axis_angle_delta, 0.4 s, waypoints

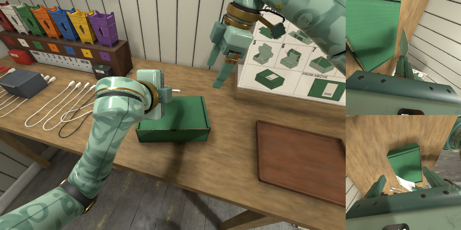R 527 -116 233, 0 21 -98, -100 2 0, 99. L 504 17 184, 79 -33 -52, 55 0 83, 0. Base. Head 0 49. Camera 162 0 468, 66 0 -75, 0 -100 0

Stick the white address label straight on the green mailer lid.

right position: 0.0 0.0 0.0
left position: -1.5 -4.0 -0.2; rotation: -0.39 -0.06 -0.92 0.2; gripper: 0.0
base: 0.0 0.0 0.0
